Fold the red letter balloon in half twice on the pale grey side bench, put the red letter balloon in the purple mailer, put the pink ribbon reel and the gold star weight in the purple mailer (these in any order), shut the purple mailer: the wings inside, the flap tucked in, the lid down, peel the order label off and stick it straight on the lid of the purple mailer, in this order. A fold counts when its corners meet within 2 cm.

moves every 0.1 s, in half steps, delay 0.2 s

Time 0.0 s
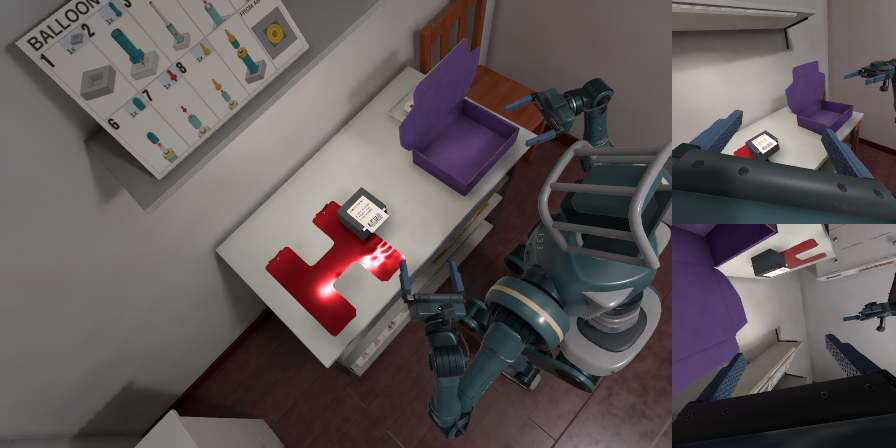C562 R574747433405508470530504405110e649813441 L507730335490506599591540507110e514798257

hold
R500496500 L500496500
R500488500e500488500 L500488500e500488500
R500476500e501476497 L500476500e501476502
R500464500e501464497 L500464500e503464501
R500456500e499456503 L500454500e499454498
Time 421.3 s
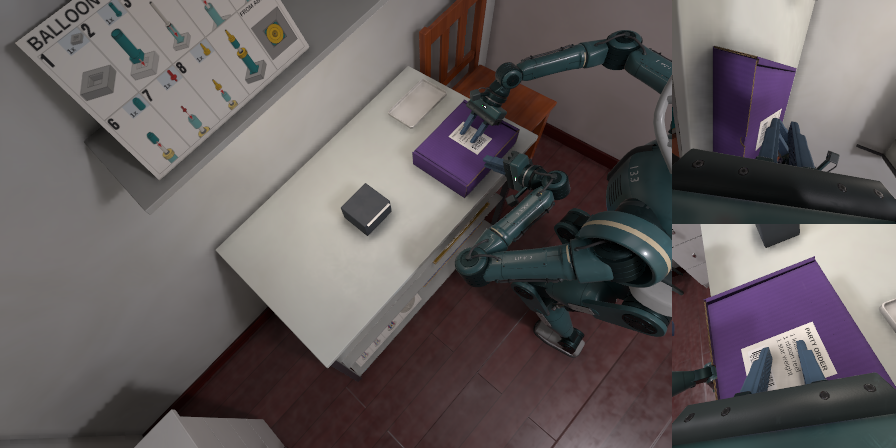C562 R550793460448576462440499580035e653747489 L557778429432534565475406523013e539771344

R519502482
R514514488
R506518494
R502516499
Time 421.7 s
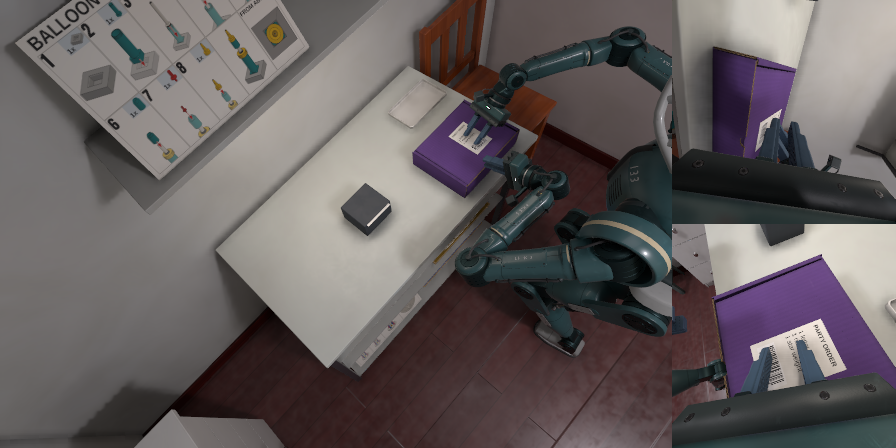C562 R553792457448577462440500580035e656746490 L556779429432534565475406523013e539771344

hold
hold
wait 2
L497500502
hold
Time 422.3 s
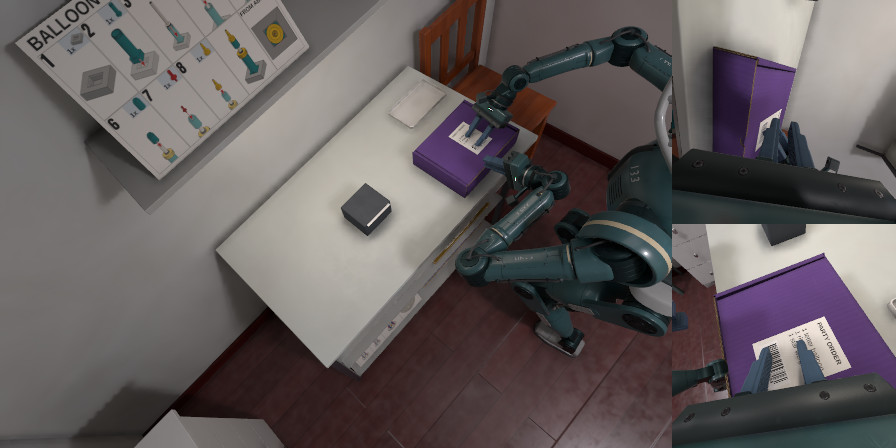C562 R553793457447576462440499580035e656746490 L557779429432534565475406523013e539771344

hold
hold
R504494502
R509472506
R517438515 L491498494
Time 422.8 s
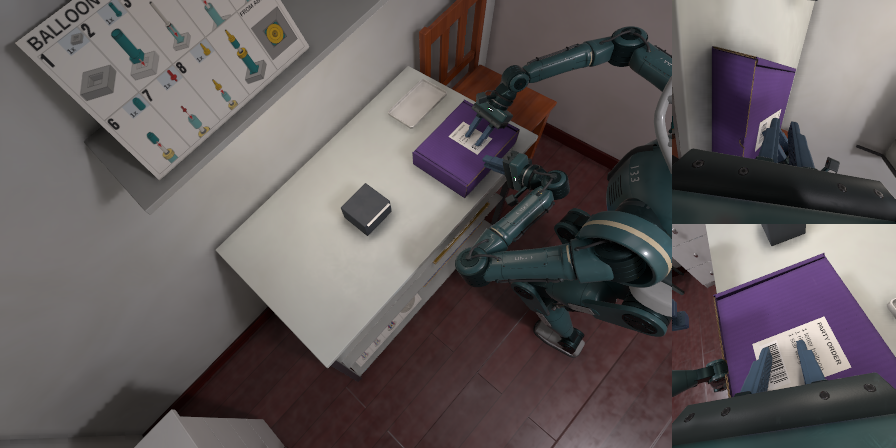C562 R554793457448576462440499580035e656746490 L556779429432534565475406523013e539771344

R531418525 L479492487
R544418533e544460519 L463486477
R553424539e552462516 L451482470
R558426543e558468514 L446480467
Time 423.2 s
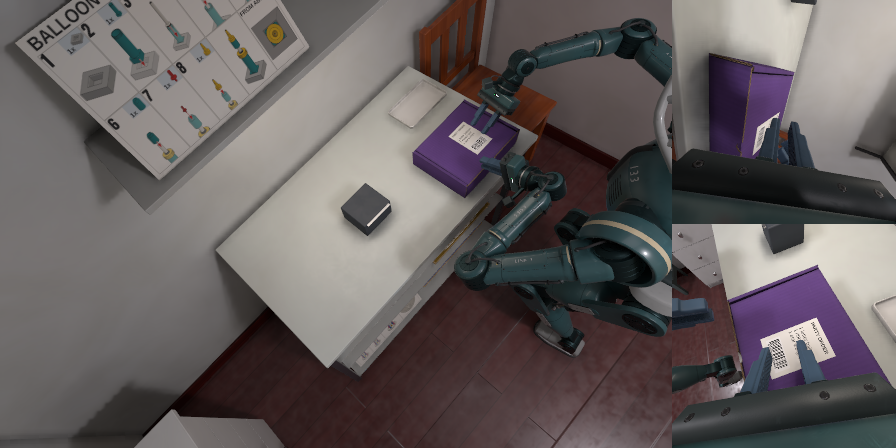C562 R560778462448577462440500580035e663739493 L552777427432534565475406523013e537768338

R557432541 L446482467
R548442535 L455486470
R533458524 L469488480
R518480512 L483494490
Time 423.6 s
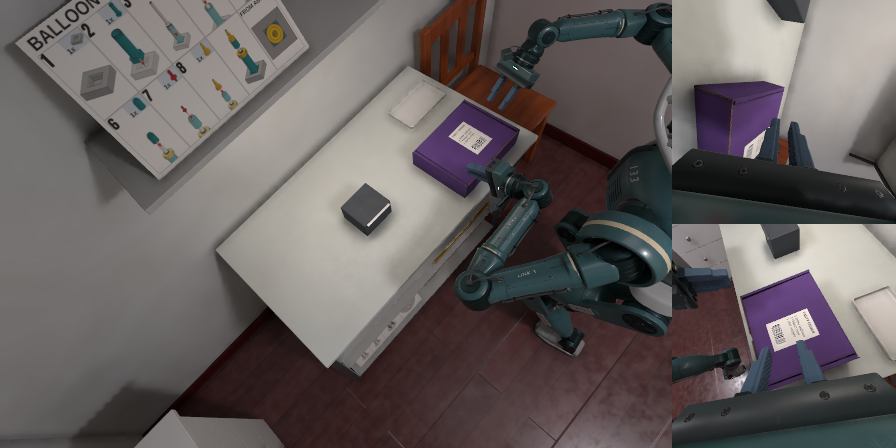C562 R571763471448577462440500580035e673734496 L541773420432534565475406523013e536762323

R505494504
hold
hold
R500500500
hold
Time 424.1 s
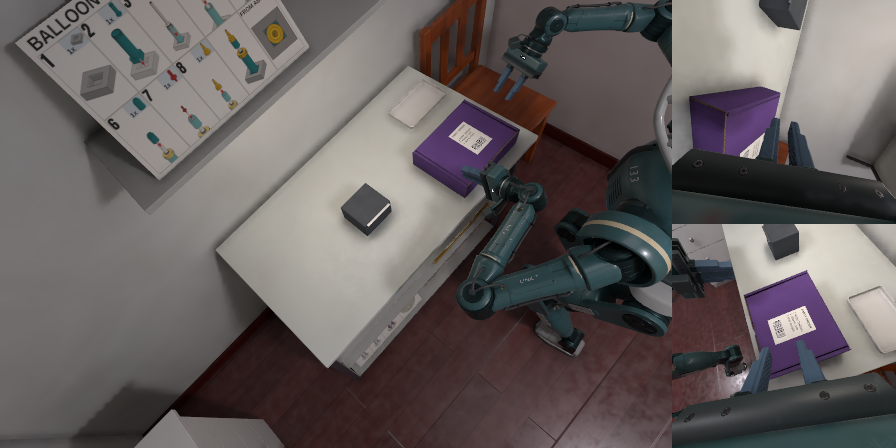C562 R573761473449577462440500580035e675733496 L539772418432534565475406523013e536760320

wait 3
L492500491495504496508
L481498479489508491523
R500500500 L469494468483512485500
L461494461478516481528
L457492454475518481500
